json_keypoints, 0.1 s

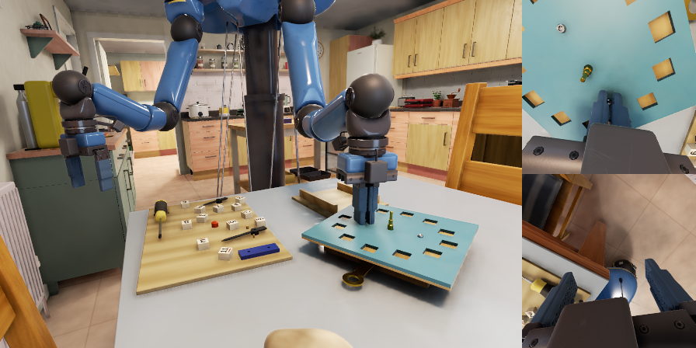R 590 -148 103, 0 0 -100, 0 -100 0, 94. L 473 468 52, 0 0 -100, 52 -86 0, 7. Base. Camera 1005 506 267, -88 -42 -24, -42 91 -5
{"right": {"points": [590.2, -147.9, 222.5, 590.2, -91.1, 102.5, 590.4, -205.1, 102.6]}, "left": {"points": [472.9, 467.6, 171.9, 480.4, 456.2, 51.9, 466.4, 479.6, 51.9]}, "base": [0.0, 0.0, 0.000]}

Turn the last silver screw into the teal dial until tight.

{"right": {"points": [590.2, -148.0, 222.5, 590.2, -91.1, 102.4, 590.4, -205.1, 102.6]}, "left": {"points": [472.0, 467.8, 171.5, 473.2, 457.8, 51.6, 471.9, 477.8, 51.5]}, "base": [-0.1, 0.0, 0.000]}
